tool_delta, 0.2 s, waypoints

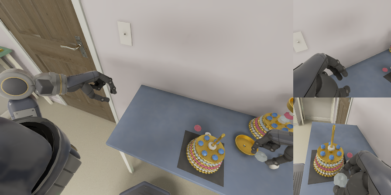R 393 467 134, -31 91 -26, -63 0 78, 17, tips 15 25 124, 15 68 125, 7 45 63, -10 43 56, -22 42 51. L -133 346 306, 57 82 -4, -49 30 -82, 19, tips 15 -30 124, 24 -64 125, 6 -64 125, -10 -40 66, -21 -40 59. Base. Camera 628, 0 76 65, 100 0 0

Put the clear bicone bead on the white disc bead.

R532530473500500500485t502517496i503483496m500500500r500500500l500500500 L500500500500500500501i500500500r500500500l499500499 B500500500
